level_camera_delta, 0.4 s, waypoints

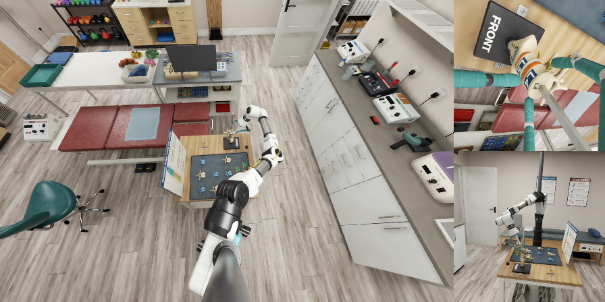R 53 1051 738, -42 91 2, -91 -42 1, 56, tips 0 -18 168, 37 21 200, -37 21 200. Base. Head -69 61. Camera 2030, 0 88 47, 100 0 0

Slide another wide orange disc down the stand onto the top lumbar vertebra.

R553495474500500500499t500500500i500500500m500500500 B500500500
